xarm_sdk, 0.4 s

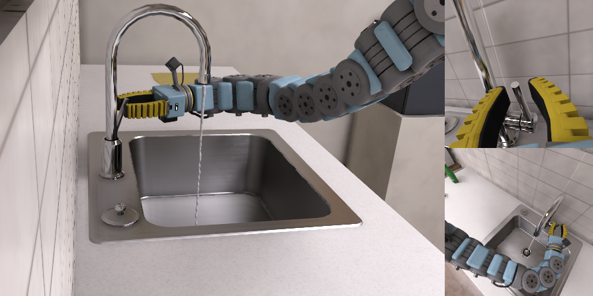R 557 491 133, -33 94 -2, 94 33 6, 30. Base. Camera -532 563 474, 90 -25 -37, -24 -97 7
arm.set_servo_cartesian([557.2, 491.0, 132.9, 109.4, -86.1, -180.0])
arm.set_gripper_position(279)
base.move(0.0, 0.0, 0.0)

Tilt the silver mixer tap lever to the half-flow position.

arm.set_servo_cartesian([558.5, 481.8, 131.7, 113.8, -85.7, -184.4])
arm.set_gripper_position(333)
base.move(-0.2, 0.0, 0.0)
